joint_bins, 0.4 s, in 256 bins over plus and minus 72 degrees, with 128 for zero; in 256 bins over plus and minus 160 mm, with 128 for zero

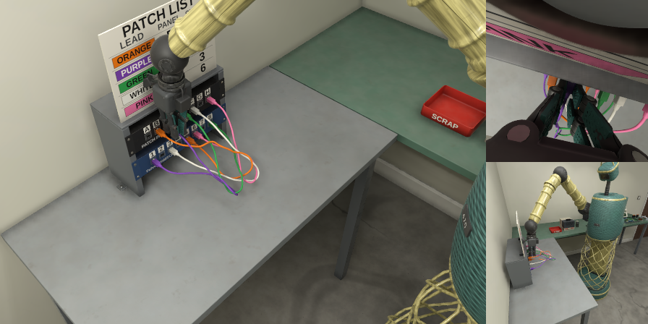R joints 133 6 2 89 -13 -40 40, 852 -268 202, 9 -5 -99, -55 -84 0, 13. Torso joints 720. Base. Camera 497 615 1029, 14 -68 -72, -98 -18 -2

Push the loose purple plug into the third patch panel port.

127 128 128 127 128 128 128 0 128 128 128 128
